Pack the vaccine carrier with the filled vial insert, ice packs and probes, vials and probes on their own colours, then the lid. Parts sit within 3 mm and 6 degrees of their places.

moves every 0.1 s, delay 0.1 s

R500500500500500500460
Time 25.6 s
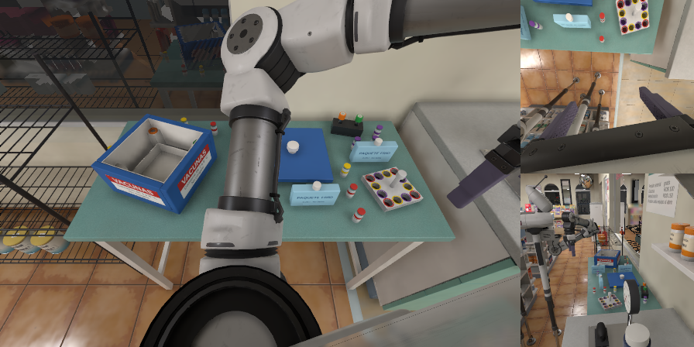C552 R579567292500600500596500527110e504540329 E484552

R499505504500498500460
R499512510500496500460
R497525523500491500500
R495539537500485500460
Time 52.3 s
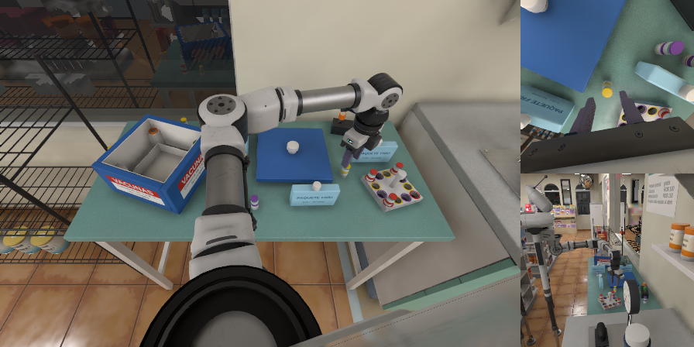C552 R572636365500600500577500563044e485576338 E484552

R500501500
hold
hold
R500505501
R500510501
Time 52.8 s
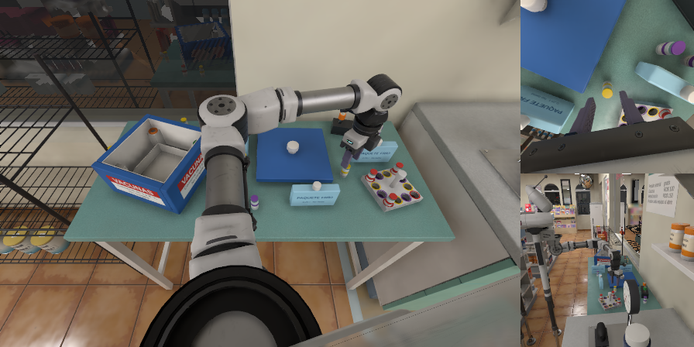C552 R572637365500600500577500563044e485576338 E484552

R500516501
R500518501
R500515500
R500510500500500500469
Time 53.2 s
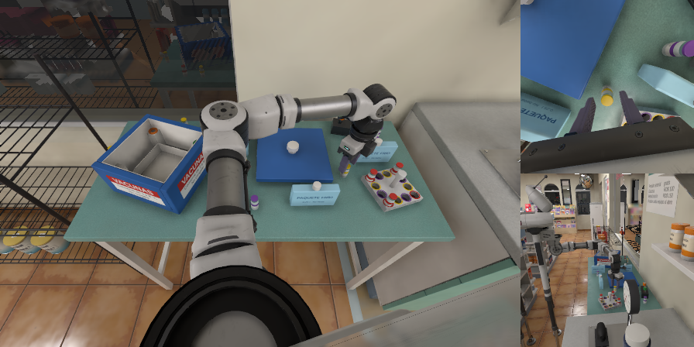C552 R571644366500600500577500563044e485580338 E484552

R500505500
R500502500
hold
hold
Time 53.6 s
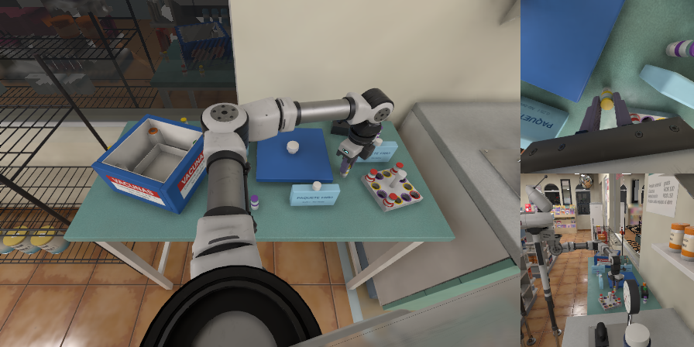C552 R572645366500600500577500563021e486580338 E484552

hold
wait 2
R500494500
R500486500
R500473500
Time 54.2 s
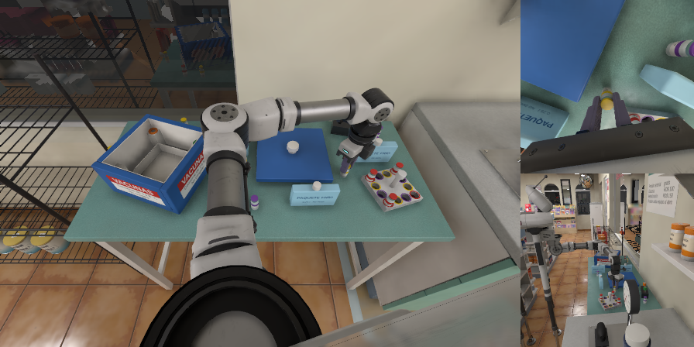C552 R571643365500600500577500563021e485579338 E484552

R500464500
R500465500
R502473498500501500500
R509484494500502500500
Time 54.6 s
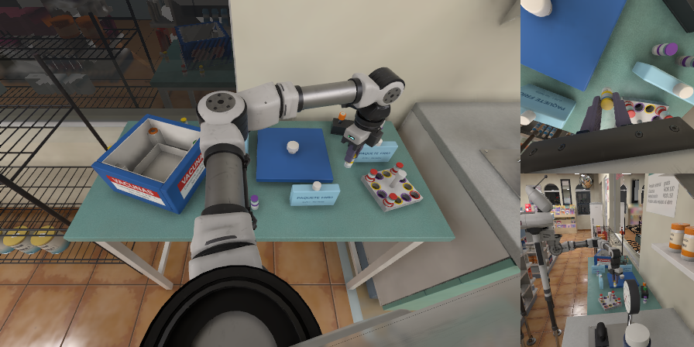C552 R572629366500600500577500563021e486572338 E484552

R517494489500503500500
R527499482500505500500
R535500477500506500500
R535500477500506500500
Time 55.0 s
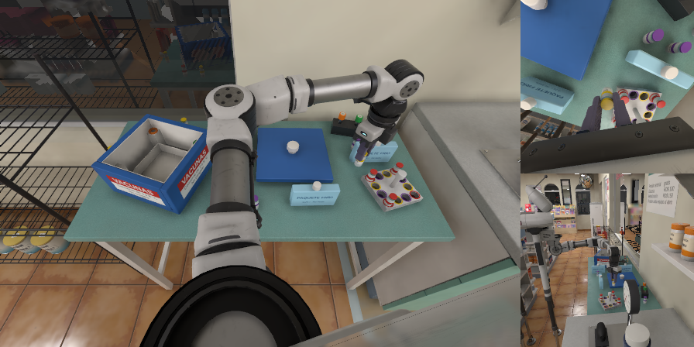C552 R581627359500600500581500558021e495571338 E484552

R530501480500505500500
R520502487500504500500
R511504493
R504513497
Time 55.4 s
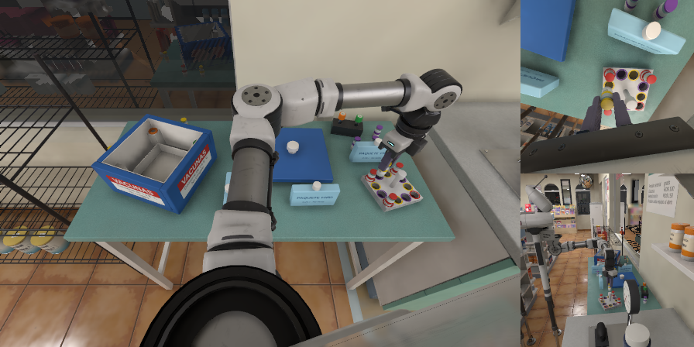C552 R592627352500600500585500553021e503571338 E484552

R501521499
R500524500
R500521501
R500514501
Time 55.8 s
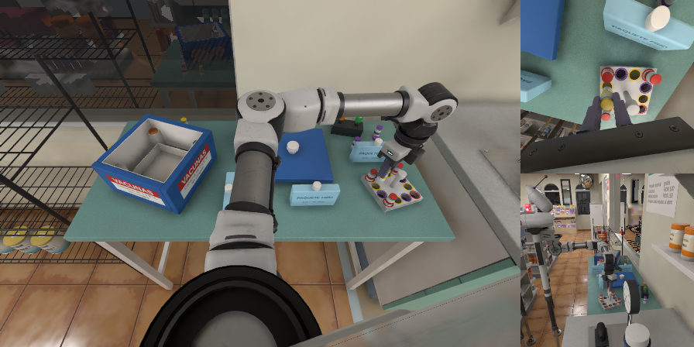C552 R592636351500600500585500553021e503576338 E484552

R500507500
hold
hold
hold
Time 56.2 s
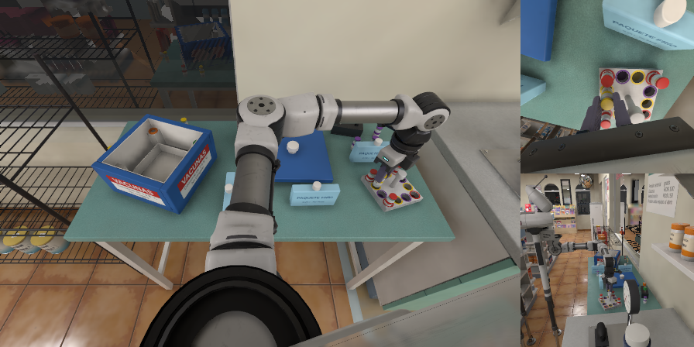C552 R592639352500600500585500553021e503576339 E484552

R500501500
R500502499
R500503499
R500504500
R500506500
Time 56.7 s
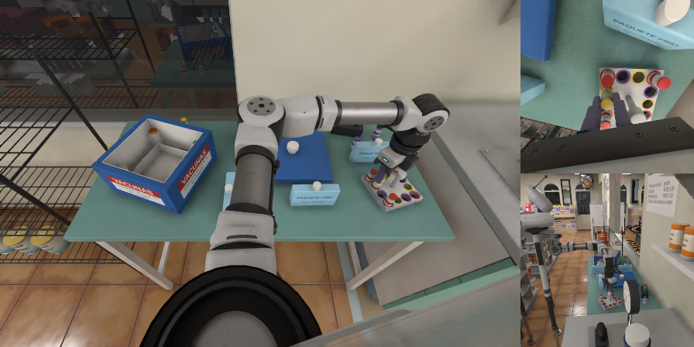C552 R592640351500600500585500553021e503577339 E484552

R500506500
R500506500
R500505500
R500505500
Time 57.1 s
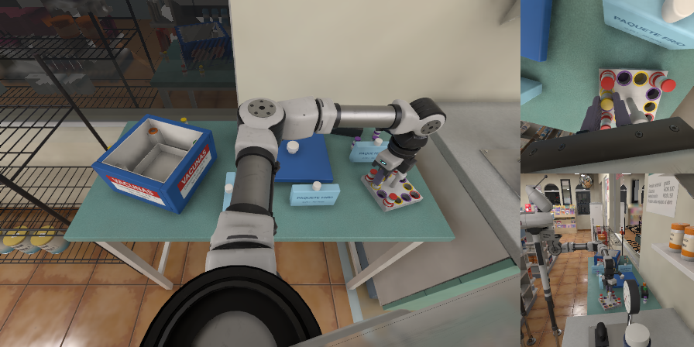C552 R592643351500600500585500553021e503578339 E484552

R500505500
R500505500
R500503500500500500510
hold
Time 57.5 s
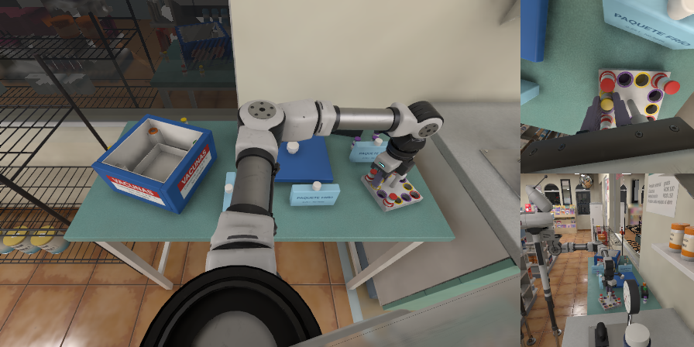C552 R592644351500600500585500553021e503579339 E484552

R500502500
hold
R500502500
hold
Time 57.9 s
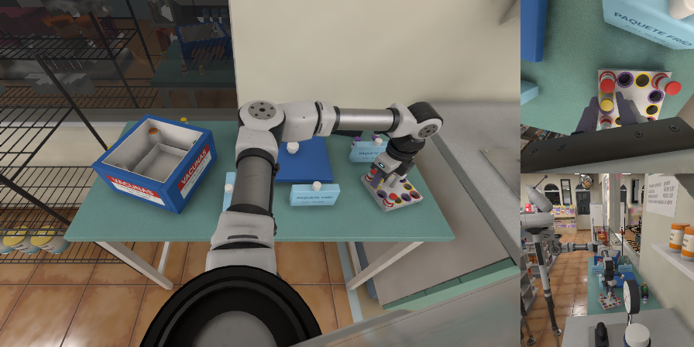C552 R592645351500600500585500553031e503579339 E484552

hold
hold
R500493500
R500485500e499497500
R500473500
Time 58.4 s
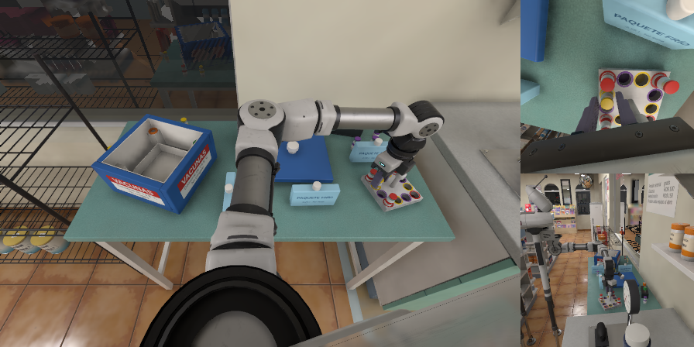C552 R592642351500600500585500553031e503579339 E484552

R500465502
R499464507500501500500
R498472514500503500500
R497484527500505500500
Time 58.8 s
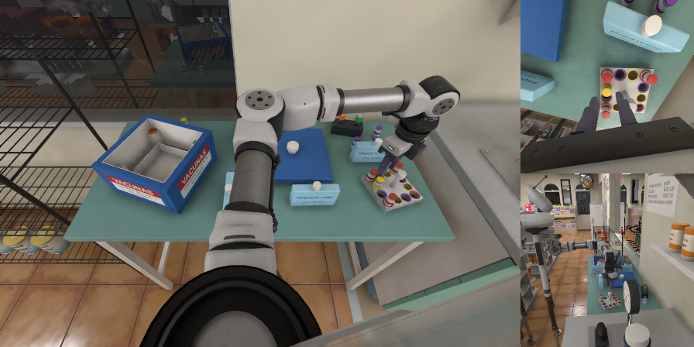C552 R592628355500600500586500551031e503572338 E484552

R496493539500507500513
R496498549500508500500
R495500556500509500500
R494501557501509500500
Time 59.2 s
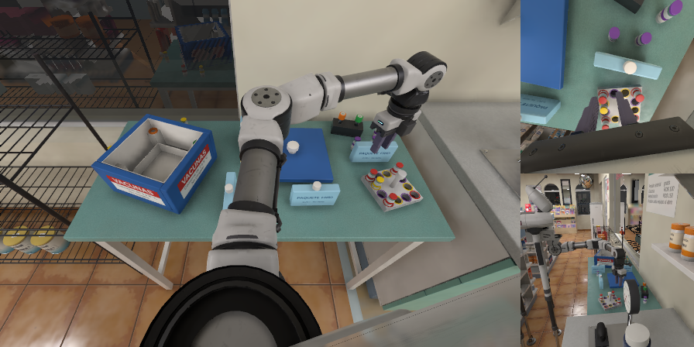C552 R590625375500600499591500541044e508572338 E484552

R494502553501509500500
R496502543501508500500
R497504531501505500500
R498510519501503500500
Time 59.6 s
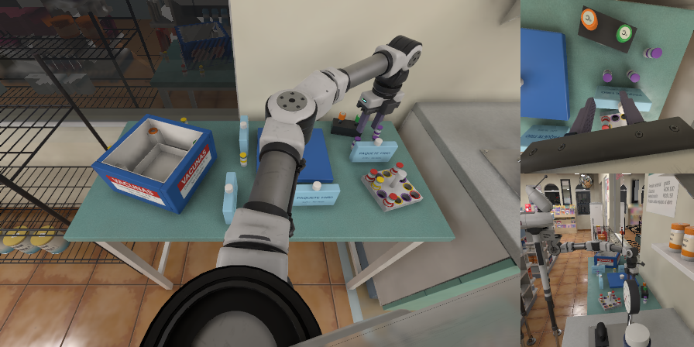C552 R588626394500600500595500530044e519573336 E484552

R499518509
R500522503
R501521501
R500514500500500500500
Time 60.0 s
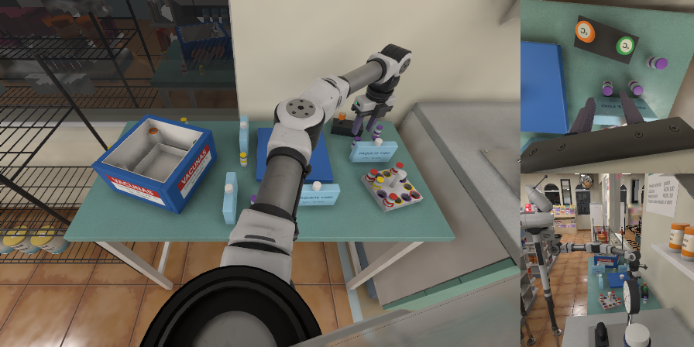C552 R588634396500600500596500529044e521577336 E484552

R500507500
hold
hold
hold
R500504500
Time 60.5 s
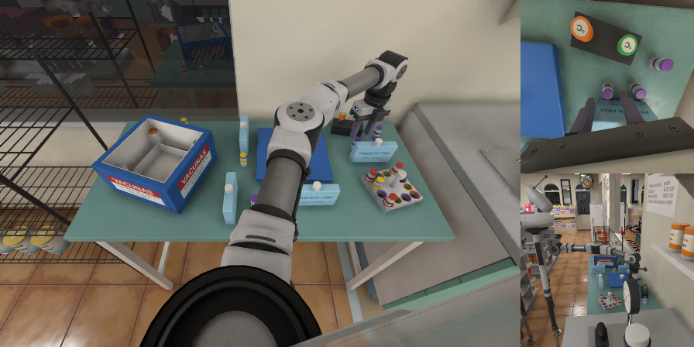C552 R588636396500600500596500529044e521578336 E484552

R501510501
R500516501
R500518500
R500516500
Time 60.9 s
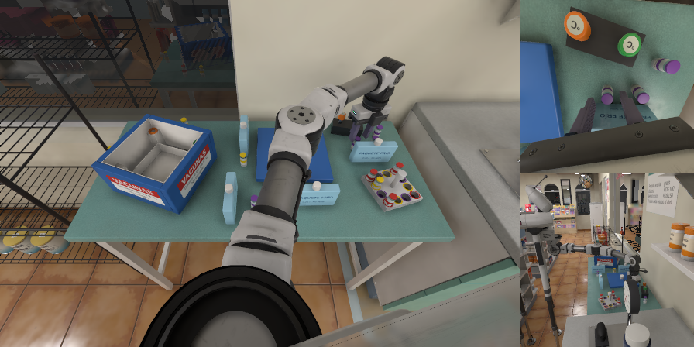C552 R588642397500600500596500529044e521581336 E484552

R500510500500500500469
R500505500
hold
R500501500
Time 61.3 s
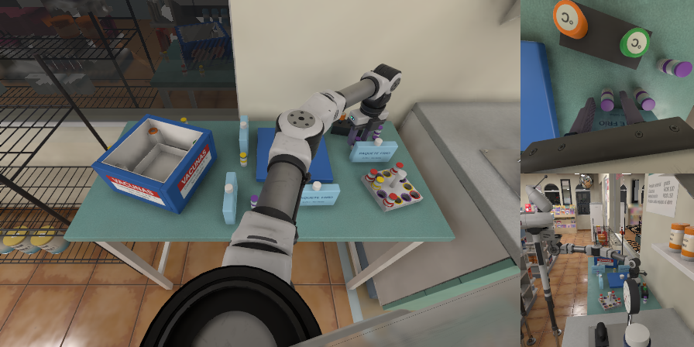C552 R588645397500600500596500529038e522582336 E484552

hold
hold
hold
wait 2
R500493500
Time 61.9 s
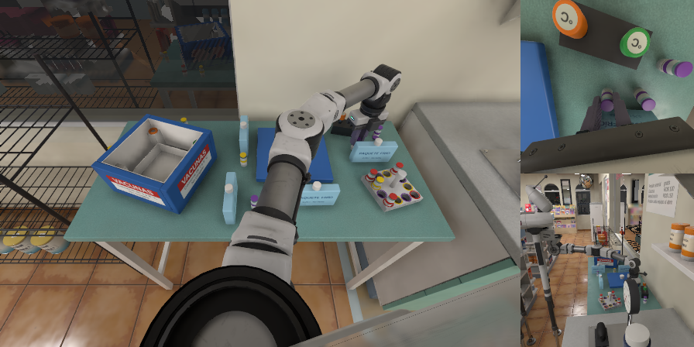C552 R588645397500600500596500529021e522582336 E484552

R500484500
R500471500
R500460500
R500454499
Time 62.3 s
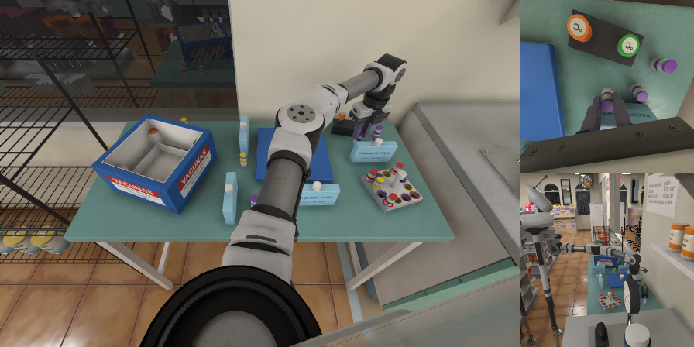C552 R588634397500600500596500529021e521576336 E484552

R500455499
R500465499
R501477497500501500500
R502489489500502500500
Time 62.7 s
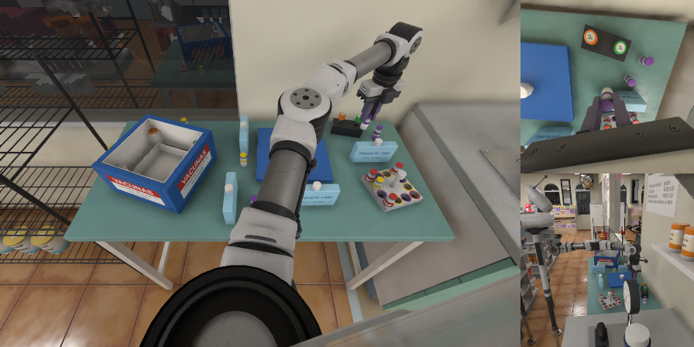C552 R588618396500600500596500528021e522569335 E484552

R503496478500503500500
R504500464500505500500
R506500452500507500500
R507500444499508500500
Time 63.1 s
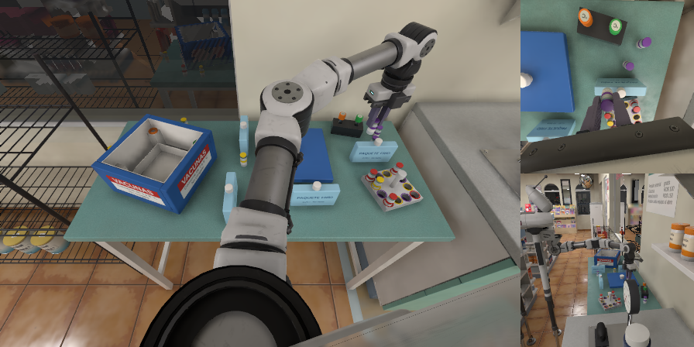C552 R590617381500600501598500521021e511567337 E484552

R508499440499509500500
R508500439499509500500
R507503442499508500500
R506512452499507500500e495507501
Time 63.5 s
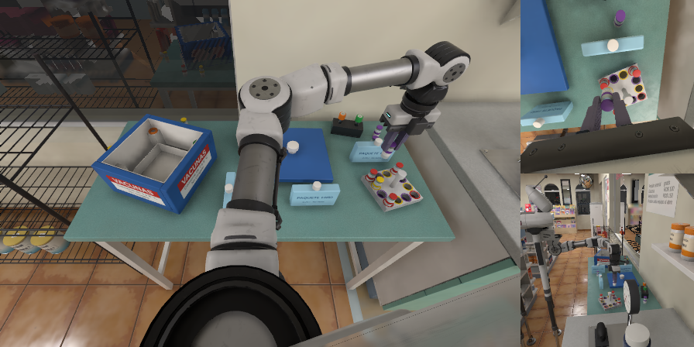C552 R593618355500600501600500509021e505567338 E484552

R505522463499505500500e499515502
R504533477499503500500
R502538489
R501534496
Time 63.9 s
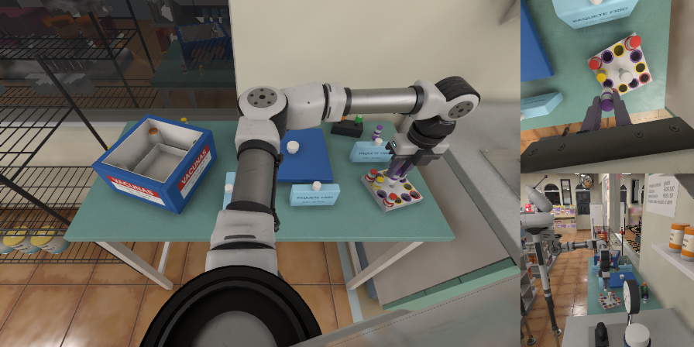C552 R595631344500600500600500503021e504574338 E484552

R500526499
R500516500
R500508500
hold
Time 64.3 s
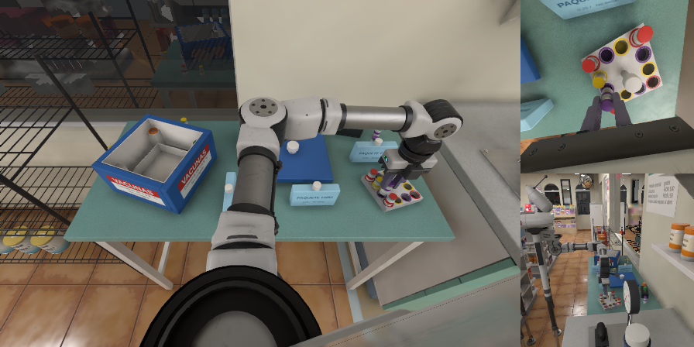C552 R595639344500600500600500503021e504578338 E484552

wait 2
R500500501
R500502501
R500504501
R501505501
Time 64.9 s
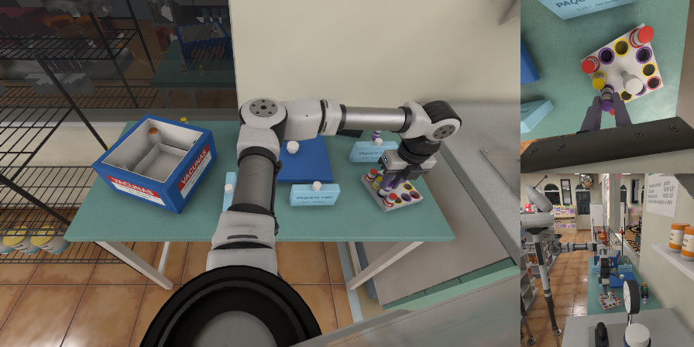C552 R595639344500600500600500503021e504578339 E484552

R501505500
R500505500
R499505500
R499506500
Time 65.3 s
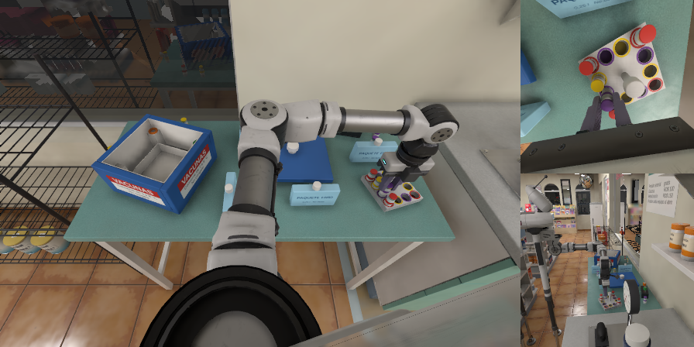C552 R595642344500600500600500503021e504579339 E484552

R500506500
R500506500
R500505500
R500503500
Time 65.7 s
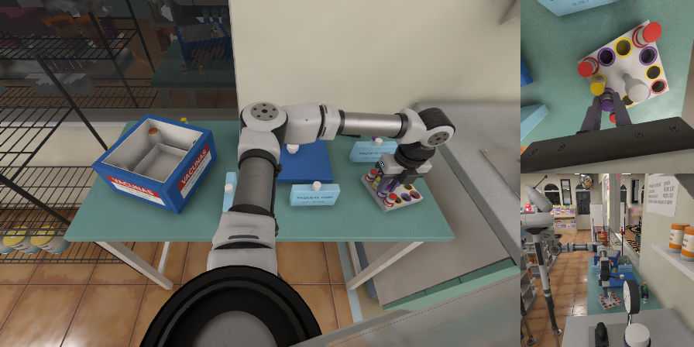C552 R595644344500600500600500503021e504581338 E484552

R500501500501500500510
R500501500
hold
hold
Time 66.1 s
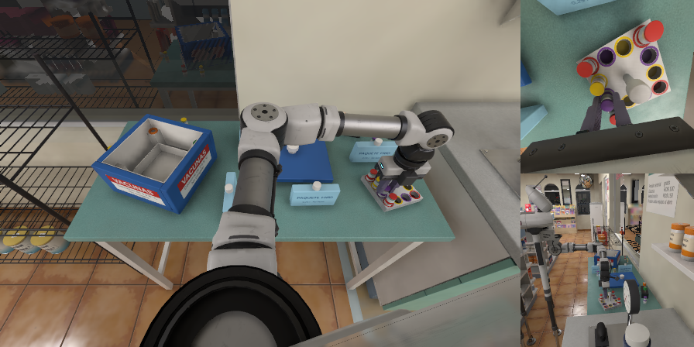C552 R595645344500600500600500503021e504580339 E484552

hold
hold
hold
hold
R500493500
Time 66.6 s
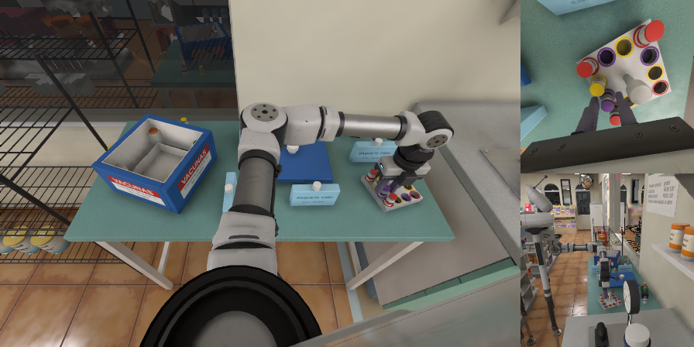C552 R595645344500600500600500503031e504581338 E484552

R499484500
R495471500
R488462499
R474464497
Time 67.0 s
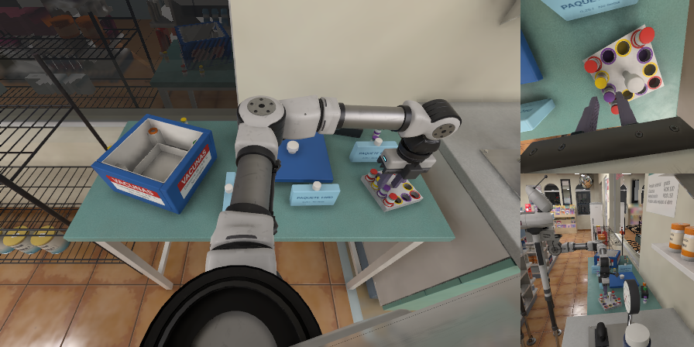C552 R592633344500600501600500503031e502575338 E484552

R460473497
R449485496
R442494496
R438499495
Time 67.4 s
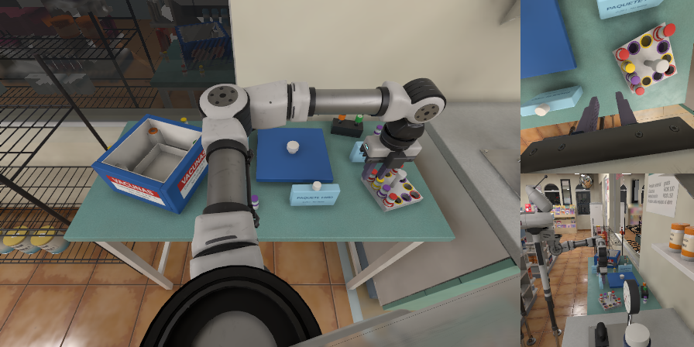C552 R571626342500600501600500503031e481570337 E484552

R437500495499500500513e440506483
R437500494
R437501495
R437501495500500501500
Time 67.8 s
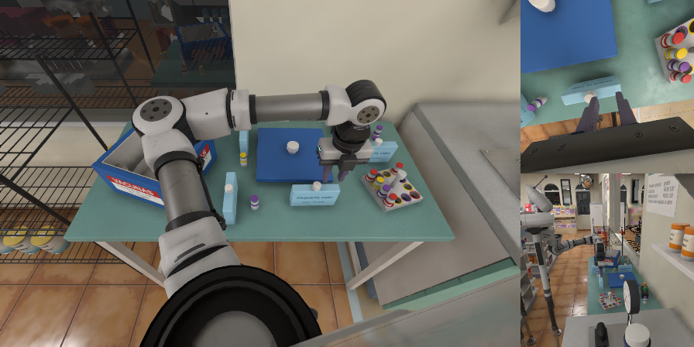C552 R544626340501600500600499503033e454572327 E484552

R437501495
R437500495
R438500495
R442501495
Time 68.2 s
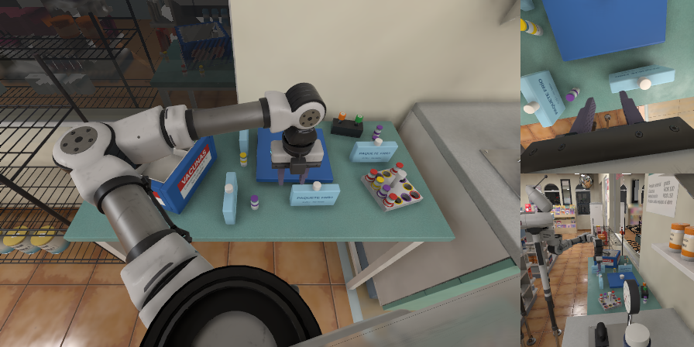C552 R517626338500600500600500503044e431574308 E484552

R449502495
R463509497
R476517498
R488521499
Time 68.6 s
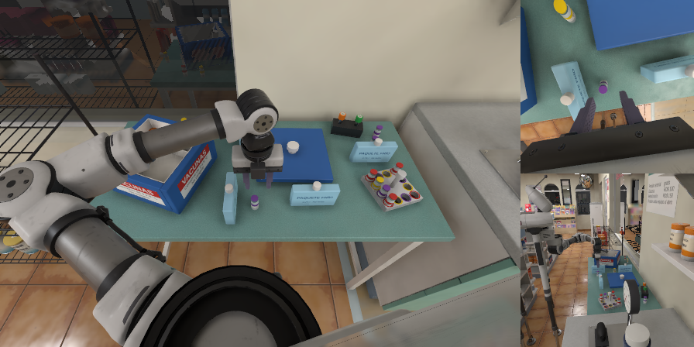C552 R500630336500600500600500503044e420577293 E484552

R496521500
R499516501
R500509501
R500503500e500505500
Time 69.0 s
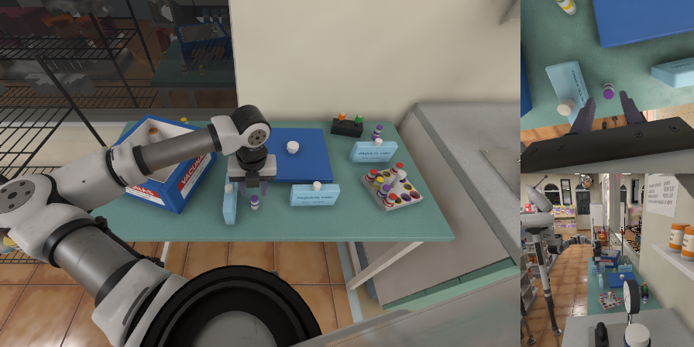C552 R498636336500600500600500503044e419580292 E484552

hold
hold
hold
R502504499
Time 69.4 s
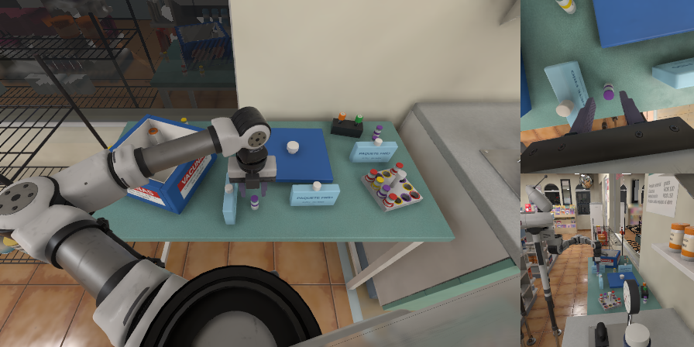C552 R498637336500600500600500503044e419581292 E484552

R503509497
R502515498
R500518499
R500515500
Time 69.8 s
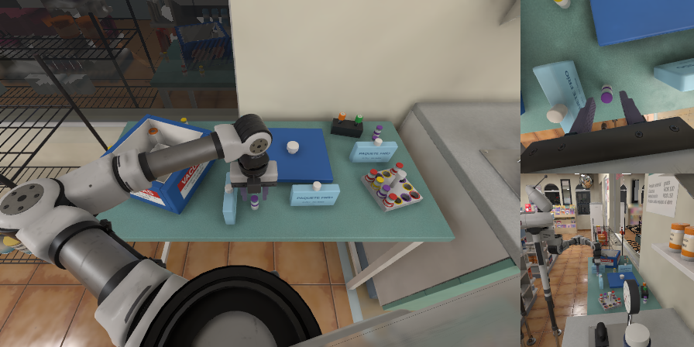C552 R499642335500600500600500503044e419584293 E484552

R500509500500500500469
R500505500
hold
hold
